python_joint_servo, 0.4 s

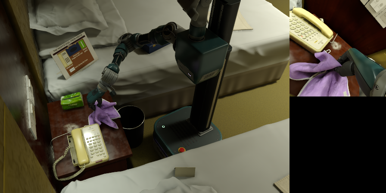R joints 40 52 -56 111 30 -72 60, 542 -190 68, 0 1 -100, 99 -11 0, 0, tips 14 39 125, 22 51 126, 3 49 126, -12 47 122, -27 49 110. Torso joints 440. Base. Camera 791 814 1212, -34 -60 -72, -87 49 -1
arm.servo_j([0.705, 0.911, -0.971, 1.937, 0.517, -1.254, 1.044])
arm.gripper.move(0.000)
arm.move_thumb(0.014, 0.039, 0.125)
arm.move_index(0.022, 0.051, 0.126)
arm.move_middle(0.003, 0.049, 0.126)
arm.move_ring(-0.012, 0.047, 0.122)
arm.move_little(-0.027, 0.049, 0.110)
torso.move(0.440)
base.move(0.000, 0.000, 0.000)

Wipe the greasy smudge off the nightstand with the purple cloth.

arm.servo_j([0.706, 0.908, -0.971, 1.938, 0.509, -1.261, 1.048])
arm.move_thumb(0.021, 0.081, 0.101)
arm.move_index(0.018, 0.026, 0.113)
arm.move_middle(0.006, 0.036, 0.119)
arm.move_ring(-0.012, 0.048, 0.122)
arm.move_little(-0.028, 0.050, 0.110)
